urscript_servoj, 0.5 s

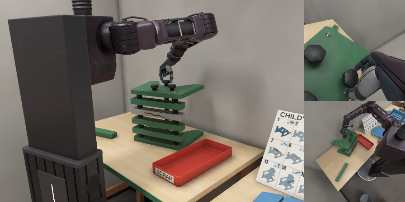R joints 98 38 -111 91 114 -45 -34, 522 -75 1049, -1 -8 -100, 26 96 -8, 26, tips 11 13 104, 12 66 105, 5 38 53, -9 35 47, -18 35 43. Torso joints 766. Base. Camera -636 -665 1290, 83 49 -26, 50 -87 -4
servoj([1.7108, 0.6628, -1.9374, 1.5807, 1.9900, -0.7905, -0.5953])
rq_move(172)
set_thumb([0.011, 0.013, 0.104])
set_index([0.012, 0.066, 0.105])
set_middle([0.005, 0.038, 0.053])
set_ring([-0.009, 0.035, 0.047])
set_little([-0.018, 0.035, 0.043])
set_torso([0.766])
set_base([0.000, 0.000, 0.0000])

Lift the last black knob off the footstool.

servoj([1.8976, 0.6382, -2.1985, 1.7936, 1.4868, -0.5607, 0.4473])
rq_move(169)
set_thumb([0.012, 0.012, 0.104])
set_middle([0.005, 0.036, 0.060])
set_ring([-0.009, 0.034, 0.052])
set_little([-0.018, 0.034, 0.048])
